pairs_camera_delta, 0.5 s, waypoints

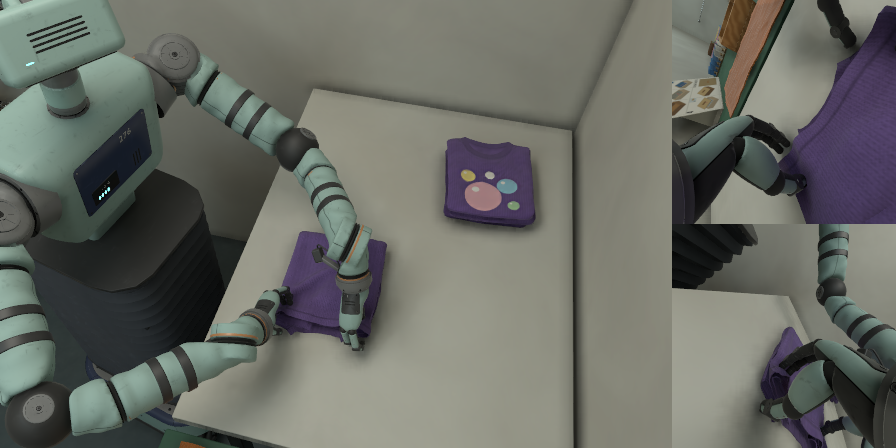R -107 182 1125, 31 43 85, 18 -90 39, 47, tips 13 11 105, 18 70 106, 3 70 105. L 45 203 1108, 29 49 82, 18 -87 46, 41, tips 12 -13 104, 18 -66 105, 3 -67 105. Base. Camera 1018, 0 -62 -79

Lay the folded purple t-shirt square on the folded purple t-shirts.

R: position x=-1 y=+4 z=+2 rotation rx=-1.2 ry=+0.0 rz=+0.0 grip=-2 thumb thumb_x=+0 thumb_y=-1 thumb_z=+0 index index_x=+0 index_y=-2 index_z=+0 middle middle_x=+0 middle_y=-3 middle_z=+0 | L: position x=+0 y=+2 z=+4 rotation rx=-2.1 ry=-0.4 rz=+0.3 grip=-1 thumb thumb_x=+0 thumb_y=+0 thumb_z=+0 index index_x=+0 index_y=+0 index_z=+0 middle middle_x=+0 middle_y=+1 middle_z=+0 | base forward=+0 left=+0 turn_left=+0.0
